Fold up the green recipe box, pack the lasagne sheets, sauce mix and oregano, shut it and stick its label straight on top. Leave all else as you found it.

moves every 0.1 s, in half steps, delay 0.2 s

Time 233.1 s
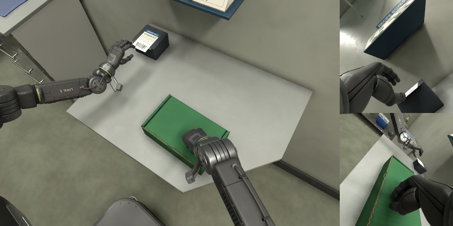C562 R504662300509600502444504583014t513529605i518560607m504550605r490551602l477552592e531605210 L445663404549550571472586458026t513480604i518441605m503441605r489441602l477439592e365627324

R609488540 L525520540t500497500i500502500m500502500r500503500l500503500
R577492526 L524508536t500495500i500504500m500504500r500505500l500505500
R540496514 L521500530500498500500i500504500m500504500r500505500l500505500
Ri500499500 Lt500496500i500505500m500504500r500505500l500505500
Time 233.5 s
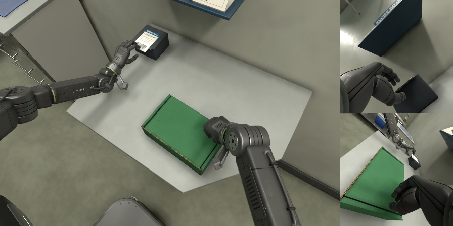C562 R522658307509600501444504583009t513529605i517551606m504550605r490551602l477552592e530605216 L448669411549550571472586459024t513479604i518442605m503442605r489443602l477440592e377628324

L506496507t500496500i500505500m500504500r500505500l500505500
Lt500496500i500505500m500504500r500505500l500506500
Lt500496500i500505500m500504500r500505500l500506500
Lt500496500i500505500m500505500r500505500l500506500
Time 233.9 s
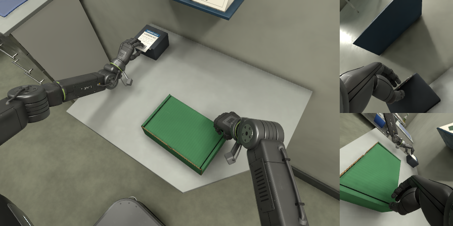C562 R525658308509600502444504583009t513529605i517550605m504550605r490551602l477552592e530605216 L451669414549550571472587458013t513473604i518448605m503447605r489449602l477447592e383628325

Lt499496500i500501500m500505500r500505500l500506500
Lt499496500i500499500m500503500r501500500l500505500
Lt500496500m500499500r500499499
Lt500495500
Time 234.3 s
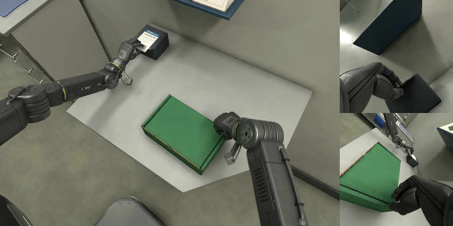C562 R525658308509600502444504583009t513529605i517550605m504550605r490551602l477552592e530605216 L451669414549550572472587458005t513469604i518451606m503451606r489453603l476454592e383628325

Lt500498499i500503499m500502499r500501500l501500500
R500498498 Lt501494497i500506498m500505498r500501500
hold
Lt501494498m500505499r500502499
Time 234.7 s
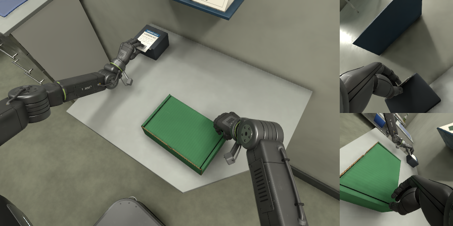C562 R525658308509600502444504583009t513529605i517550605m504550605r490551602l477552592e530605216 L451669414549550572472587458003t513466604i518450606m503450606r489452602l477456592e383628325

hold
Lt501494498i499505498
Lt501493497i499506498m501505498
L497498497t501492497m501506498
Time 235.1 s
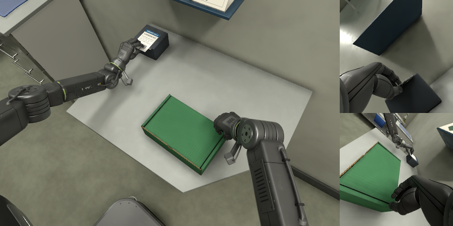C562 R525658308509600502444504583009t513529605i517550605m504550605r490551602l477552592e530605216 L451669414549550572472587459001t513464604i518452605m503451606r489453602l477456592e383628325

L497482497t501491496i500507498
L497458497t501491496m500506497r501502499
L497420497t501490496i500507498m500506497
L498386492
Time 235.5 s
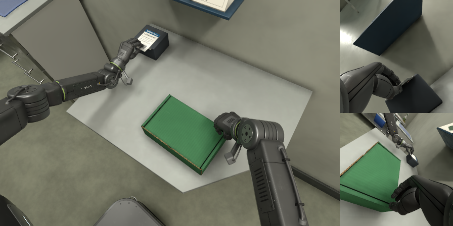C562 R525658309509600501444504583009t513529605i517550605m504550605r490551602l477552592e530605216 L451667414548550572472586458000t513463603i518453605m504452605r489453602l477456592e380627325

L504368481
L513372466t500492497i499507497e438462516
L533406437e457474507
L549444407e476490501
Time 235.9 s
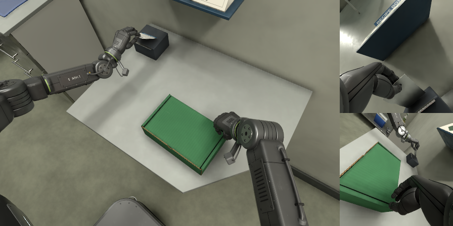C562 R525658308509600502444504583009t513529605i517550605m504550605r490551602l477552592e530605216 L451648412548550572472586458000t513462602i518453605m503453605r490454601l477456592e368622327

L561478384e494510493
L563494376e506520490
L564500373500502500500e516526488
L564502373500504500500e524530487
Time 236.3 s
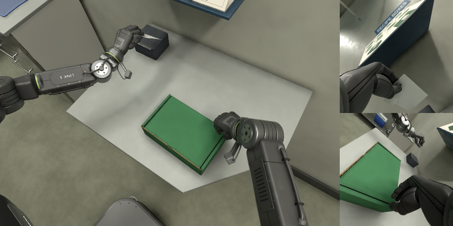C562 R525658309509600502444504583009t513529605i517550605m504550605r490551602l477552592e530605216 L460641396548550572472586458000t513462603i518453605m503453605r490454601l477456592e364621327

L566500373e531532485
L564500373500504500500e539534483
L564500373500504500500e547536481
L564500373e553538478
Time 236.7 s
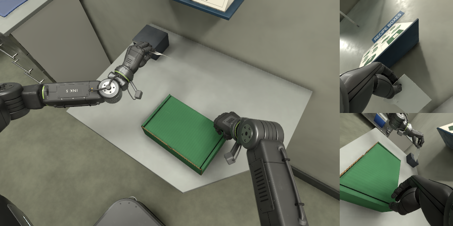C562 R525658308509600502444504583009t513529605i517550605m504550605r490551602l477552592e530605216 L471641375549551571471586458000t513462603i518453605m503453605r490454601l477456592e368626325

L564500373502504500500e558540475
L564502373500504500500t500493497e563540472
L564500373500504500500e568540467
L564500373500504500500e569548452
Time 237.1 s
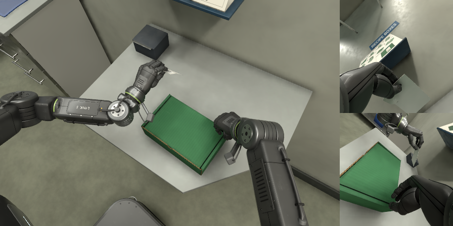C562 R525658308509600502444504583009t513529605i517550605m504550605r490551602l477552592e530605216 L482642354551550570470586459000t513462603i518453605m503453605r490454601l477456592e377633321

L564498373500504500500e568562428
L562500374500504500500e569568411
L563500376500504498500e568566399
L560500382e566550408
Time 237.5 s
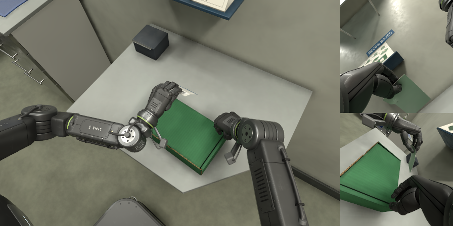C562 R525658308509600502444504583009t513529605i517550605m504550605r490551602l477552592e530605216 L493642333552551569469586460000t513462603i518453605m503453605r490454601l477456592e389642311

L543500415
L521500455500502500500
hold
hold
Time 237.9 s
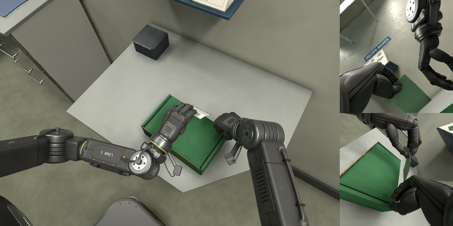C562 R525658308509600502444504583009t513529605i517550605m504550605r490551602l477552592e530605216 L502642317553550568469586460000t513462603i518453605m503453605r490454601l477456592e398649298

hold
hold
hold
Lt500494498r500499500
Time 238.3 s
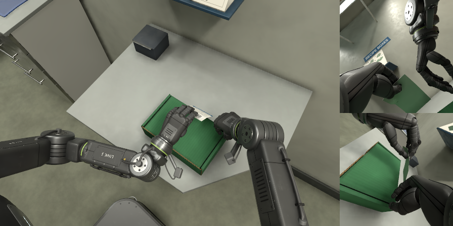C562 R525658308509600502444504583009t513529605i517550605m504550605r490551602l477552592e530605216 L502642317553550568469586460000t513462603i518453605m503453605r490454601l477456592e398649298

L496498501
hold
hold
hold
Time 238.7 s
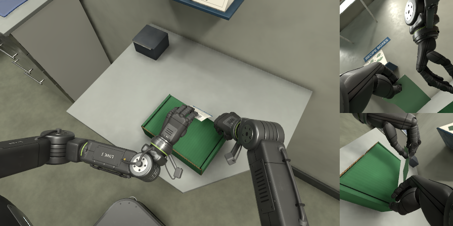C562 R525658308509600502444504583009t513529605i517550605m504550605r490551602l477552592e530605216 L502642317553550568469586460000t513462603i518453605m503454605r490453601l477456592e397649298

hold
L495516497
L493532495
L487542487
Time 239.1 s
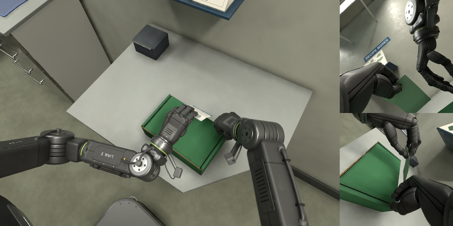C562 R525658308509600502444504583009t513529605i517550605m504550605r490551602l477552592e530605216 L502642317553550568469586460000t513462603i518453605m503454605r490453601l477456592e397649298

L481540480
L478538474e480518476
L476540473e478522466
L478540472e478522466
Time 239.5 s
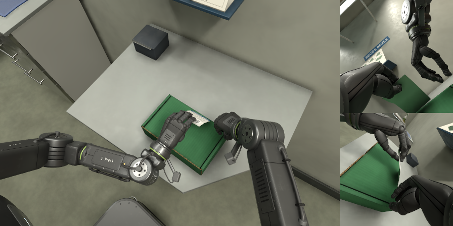C562 R525658308509600502444504583009t513529605i517550605m504550605r490551602l477552592e530605216 L499649315553550568469586460000t513462603i518453605m503454605r490453601l477456592e395651296

L478540472
L478540474
L478540476
L484528485
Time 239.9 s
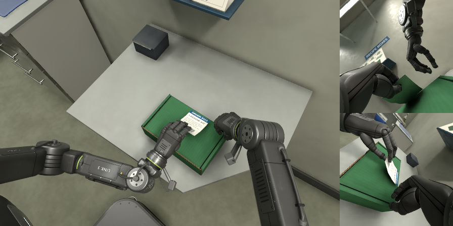C562 R525658308509600502444504583009t513529605i517550605m504550605r490551602l477552592e530605216 L496656310553550568469586460000t513462603i518453605m503454605r490453601l477456592e391654291

hold
hold
hold
hold
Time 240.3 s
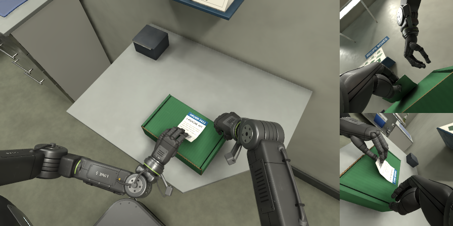C562 R525658308509600502444504583009t513529605i517550605m504550605r490551602l477552592e530605216 L494660308553550568469586460000t513462603i518453605m503454605r490453601l477456592e390655289

L497498497500502500500
L494498493500506500500
L492500492500508500500
L490500492500508500500
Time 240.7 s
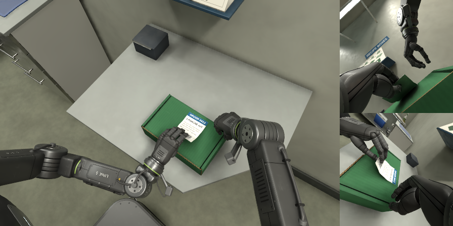C562 R525658308509600502444504583009t513529605i517550605m504550605r490551602l477552592e530605216 L494660308554551567469586460000t513462603i518453605m503454605r490453601l477456592e389655289

Li500508497m500505497
hold
L498498498
hold
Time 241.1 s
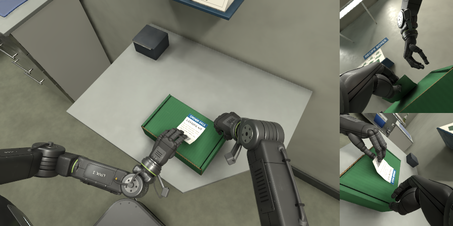C562 R525658308509600502444504583009t513529605i517550605m504550605r490551602l477552592e530605216 L493660307556551565467586462000t513462603i518454605m503454604r490453601l477456592e387655290

hold
R471500519
R445502537e486498538
R422504554e479498554
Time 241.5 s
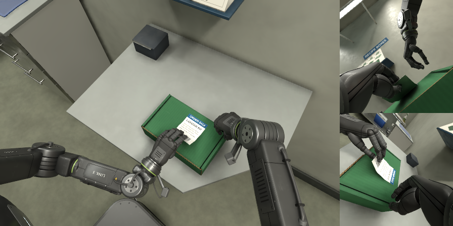C562 R524658309509600502444504583009t513529605i517550605m504550605r490551602l477552592e529605217 L493660307556551565467586462000t513463603i519454605m503454604r490453601l477456592e387655290

R416504557
R424516554
R434528545
R457538528
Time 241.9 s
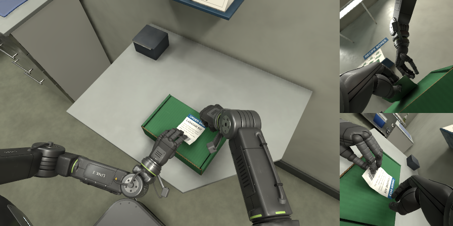C562 R512660318509600501444504583009t513529605i517550605m504550605r490551602l477552592e526605226 L493660307556551565467586462000t513463603i519454605m503454604r490453601l477456592e387655290

R476536513
R492524502
Lt500495498i499505498m500503498
Lt500498499i500502499m500501499
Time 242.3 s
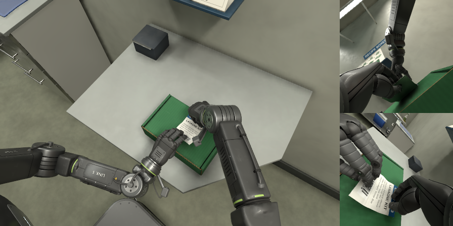C562 R506664322509600502444503583008t513529605i517548605m504550605r490551602l477552592e522608230 L493660307556551565467586462000t513463603i519454605m503454604r490453601l477456592e387655290

Ri501503501 Lt500501500i500499500m500499500l500499500
Lt500501500i500498500m500499500r500498500l500498500
Ri501504501 Lt500502500i500498500m500498500r500497500l500497500
Ri501505501 Lt500503500i500497500m500497500r500496500l500497500
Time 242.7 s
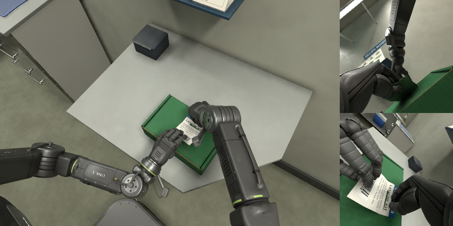C562 R506664322509600502444503583008t513529604i517547604m504550605r490551602l477552592e522608230 L493660307556551565467586462000t513464603i519453605m503453604r490453601l477455592e387655290

Ri501505502 Lt500508500i500494500m500494500r500494500l500493500
Rt499500500i501505502 Lt499512501i500494501m500493501r500494501l499490500
Ri501505502 Lt499514501i499495501
Ri501506502 Lt499512501l500494500
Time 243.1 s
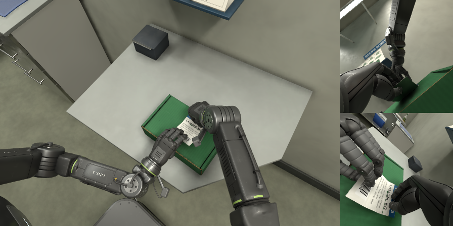C562 R506664322509600502445503583007t513529604i518548604m504550605r490551602l477552592e522608230 L493660307556551565467586462011t513471603i519447605m503447604r490447601l477448592e387655290

Lt499508500r500499500
Ri500507502 Lt499505500
L498500498t499502500
Ri500508503 L492502490t499500500
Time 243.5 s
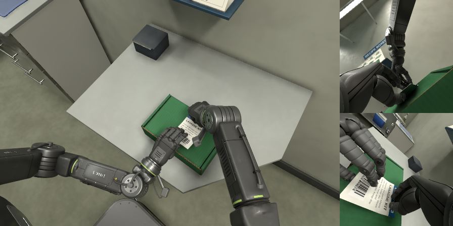C562 R506664322509600502445503583008t512529604i518548604m504550605r490551602l477552592e522608230 L493660307556551565467586462024t513482604i518445606m503445605r490445602l477442592e387655290

Ri501508503 L483506479t499498500i500499500
L472504467t499497500e476510477
Ri501510503 L463498455e467516462
L461494451t500497500e464516459
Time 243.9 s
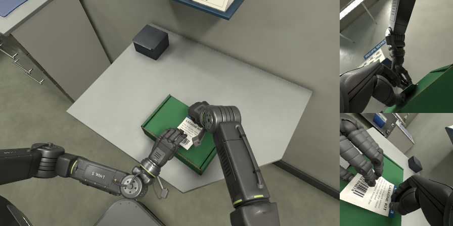C562 R506664322509600502444503583007t512529604i518546605m504550605r490551602l477552592e523608230 L491661305556550565467586462023t512480604i518444606m503445605r490444602l477442592e386656289

Ri500511502 L462494459498500500500e462514457
Ri500512502 L456494495490498508500e452510468
L446492532481498516500
L438492563472496522500
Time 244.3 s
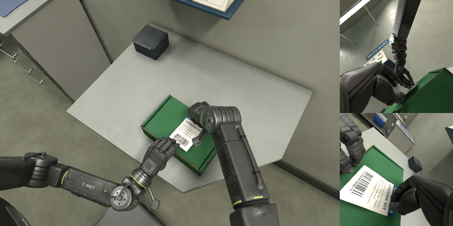C562 R506664322509600502444503583007t512529604i518547605m504550605r490551602l477552592e522608230 L485660298556552565466585460021t512478604i518444606m503445605r490444602l477442592e379658282

Ri501512503 L436492573469496525500
Ri501513503 L437492575469496525500
L443494576469496527500e462476551
L470506578469496527500
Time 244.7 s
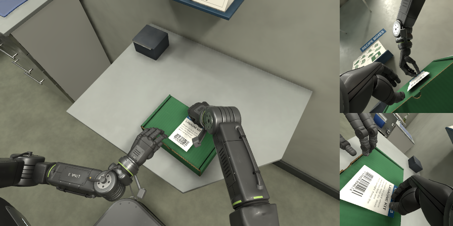C562 R506664322509600502444503583008t512529604i518548604m504550605r490551602l477552592e522608230 L474659308546569555456572446020t512477604i518444606m503445605r490444602l477442592e369656285

Ri500514503 L496518577469496525500
L512530557478498519500
Ri500515503 L509532531
L504524509
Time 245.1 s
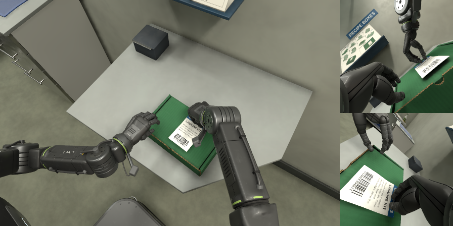C562 R506664322509600502444503583008t512529604i518548604m504550605r490551602l477552592e522608230 L471662320534584543448555434020t512477604i518444606m503445605r490444602l477442592e369653293

Ri501516503
Lt500504501
Ri501515503 Lt500506502
Lt500508502
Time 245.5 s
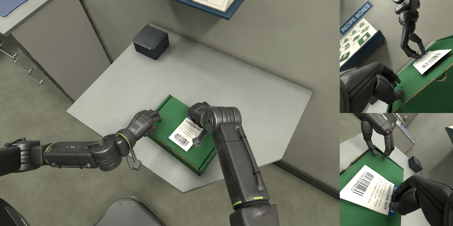C562 R506664321509600502444503583008t512529604i517549605m504550605r490551602l477552592e522608230 L471664321533585541447553434014t513471603i518444606m503445605r490444602l477442592e370653294

Ri501515504 Lt500510503
R490512492 Lt500511503
R478512474 L500508502t500512503
R464514457i502516502 L500510502t500513502
R455516444 L498512500t500514502
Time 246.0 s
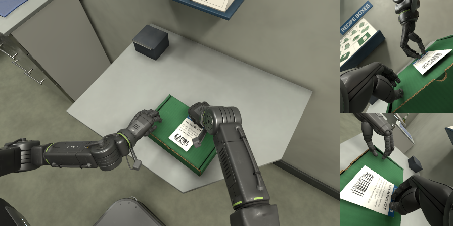C562 R506664321509600503445503583009t512529604i517550607m504550605r490551602l477552592e523608229 L471664321533585541447553434014t513471604i518444606m503445605r490444602l477442592e370653294

R454516440e521500456 Lt500515502
R454516440i502505500e518498461 Lt499516503
R450518439i504501500 L500512502t499518503
R447518438i504498500 Lt499519503
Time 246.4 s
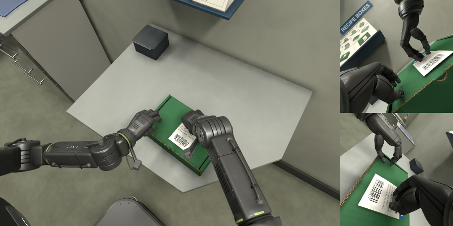C562 R499664312509599504445502584014t512529604i516560607m504550605r490551602l477552592e527607222 L471664321533585541447553433014t513471603i518444606m503445605r490444602l477442592e369653294

R447514456i503497500 Lt499520503
R444514490i502496500 Lt499521503
R460512523i502495500 Lt499522503
R489510545i502498501 Lt499523502
